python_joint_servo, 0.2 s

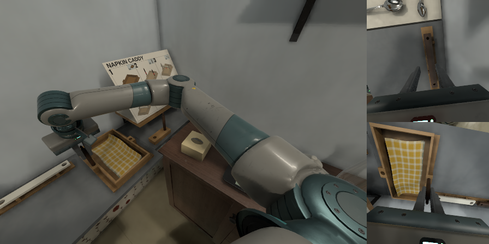R joints 92 7 -85 99 74 -87 69, 606 111 115, 32 14 -94, -39 92 0, 15. L joints 92 76 -88 105 87 -90 -39, 539 526 80, 8 3 -100, 92 38 9, 51. Torso joints 605. Base. Camera 129 -42 533, 67 -41 -62, -53 -85 0
right.servo_j([1.614, 0.130, -1.489, 1.731, 1.297, -1.519, 1.201])
right.gripper.move(0.015)
left.servo_j([1.605, 1.331, -1.531, 1.830, 1.526, -1.579, -0.681])
left.gripper.move(0.051)
torso.move(0.605)
base.move(0.000, 0.000, 0.000)

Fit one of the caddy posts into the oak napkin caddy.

right.servo_j([1.609, 0.131, -1.502, 1.733, 1.293, -1.507, 1.204])
right.gripper.move(0.000)
left.servo_j([1.606, 1.331, -1.531, 1.831, 1.527, -1.580, -0.681])
